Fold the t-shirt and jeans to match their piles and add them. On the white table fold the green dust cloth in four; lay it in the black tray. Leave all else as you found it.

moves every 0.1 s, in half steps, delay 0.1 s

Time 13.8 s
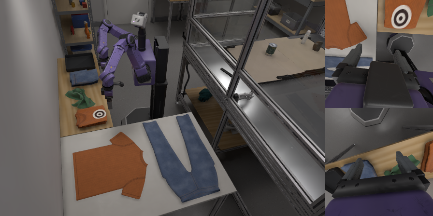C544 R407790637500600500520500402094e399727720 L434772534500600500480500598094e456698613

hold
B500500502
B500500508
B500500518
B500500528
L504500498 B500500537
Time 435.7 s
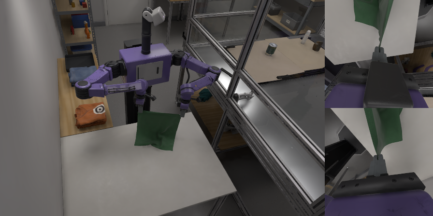C544 R486780526500600494490494401002e405723508 L556778519499600494510506599002e610736587

R491444447490500503500 L497436446490500500500
R491442444490500503500 L497436443489500502500
R492442443489502502500 L495438442487500501500e476480468
R492444443489500502500e491482509 L496440440487500501500
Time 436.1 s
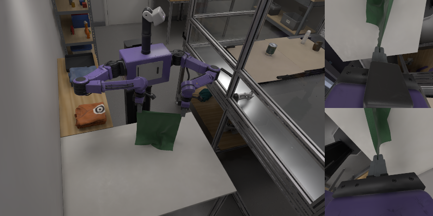C544 R485771517500599488491488401002e403718510 L555767510498599489510511599002e607731582

R492446443489500502500e494484508 L496440440487500501500
R492448443488500503500e494482508 L498442442487500501500
R491446441488500503500 L495440442487500501500
R492446443486500502500 L497440443486500499500
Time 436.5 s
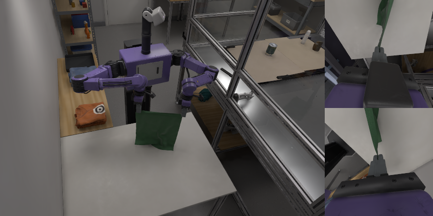C544 R484762507499598482491482402002e401715511 L555758500498598482510518598002e602728576

R492446443486502502500 L495440442486500499500
R492450443486502502500 L497444443484500501500
R492454443486502502500 L497450443484500501500
R493464445486500502500 L498462444484500501500
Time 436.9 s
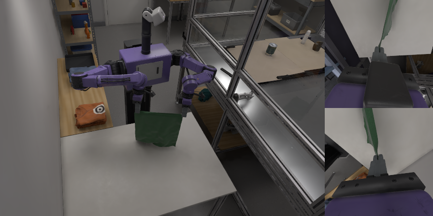C544 R483752497498596473490473404002e401710513 L553747489497596474510526596002e596724571

R493474448486500502500 L497472446486498499500e474500478
R492486450488500503500 L498482449487498501500e475506480
R492494453488500503500 L498490452487500501500e478512482
R494498454489500502500 L498496454487500501500
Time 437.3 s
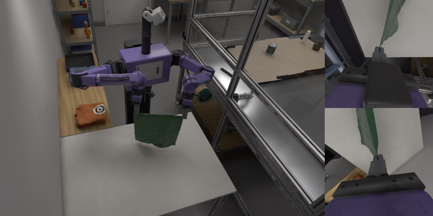C544 R482749489497594467491467406002e401708514 L553744482497595468509532594002e593723568

R494498456489500502500 L498498454487500501500
R493500458489500502500 L498500459487500501500
R492500460489500502500 L499500460489500502500
R494500461489500502500 L498500462490500500500
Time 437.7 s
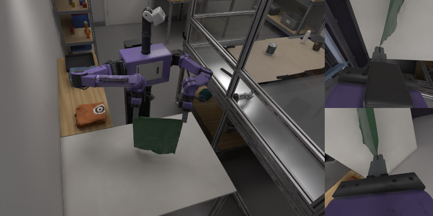C544 R482749481497592461491460409002e401709514 L552744473495592461509539591002e589725565

R496500465489502502500 L499498464490498500500
R496500475 L500498476491498499500
hold
hold
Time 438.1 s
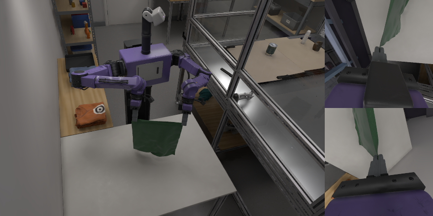C544 R481749476496590456491456411002e401709514 L551744469496590457509543590002e587725563

hold
hold
L503500500500500500500
hold
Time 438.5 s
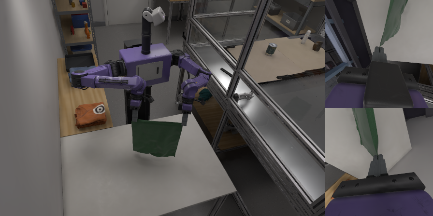C544 R481749476496590456491456411002e401709514 L551744469496590456509544589002e587725563

hold
hold
hold
hold
